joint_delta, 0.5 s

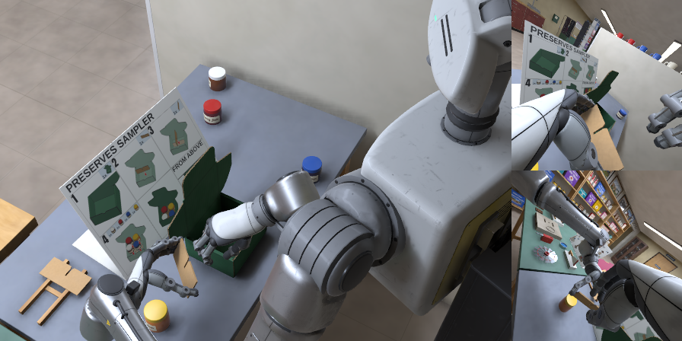R joints 19 2 -73 114 -5 -69 20, 368 220 266, 23 17 -96, 41 88 25, 24, tips 15 31 134, 26 70 135, 6 71 135, -11 43 72. L joints -5 33 1 98 102 -71 -2, 434 262 190, -33 -86 -38, -94 34 6, 104, tips 8 16 129, 25 -120 131, 7 -118 132, -11 -119 128. Torso joints 931. Base. Camera -226 613 1354, 50 -42 -76, -64 -77 0

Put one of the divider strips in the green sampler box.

R500499500499500500500501t500500499i500499500m500499500r500500500 L482469496507578454479500t497490502i499511503m500505501r500505501 B500500500
